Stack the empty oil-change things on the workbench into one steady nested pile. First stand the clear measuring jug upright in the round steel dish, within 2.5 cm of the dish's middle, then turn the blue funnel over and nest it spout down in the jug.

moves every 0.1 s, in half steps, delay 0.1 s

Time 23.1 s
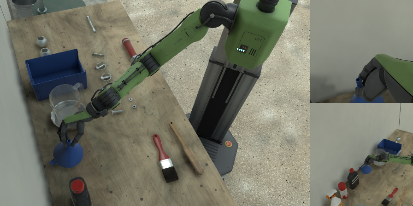C555 R450758380481575437403477502010t515533624i522557625m504559625r487552622e518748475

R549502499538458540500
R548506499537458542500
R549510501537460542500
R549516501537460544500
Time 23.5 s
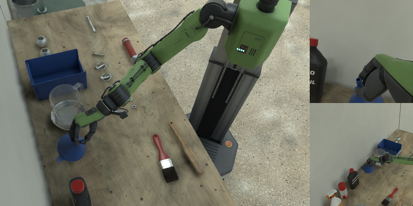C555 R460759382473584453418455465009t515533624i522557625m504559625r487552622e520751480

R549520501537460544500
R549524501537460544500
R551530504539462544500
R552534504539462546500
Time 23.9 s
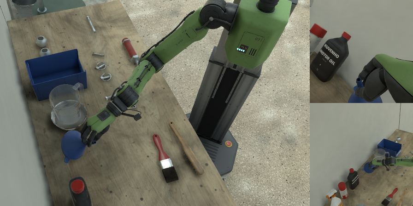C555 R468762383460585465444447436009t515533624i522557625m504559625r487552622e523754483

R554536505537462546500
R554540506537462546500
R554540506536462547500
R554542506536464547500
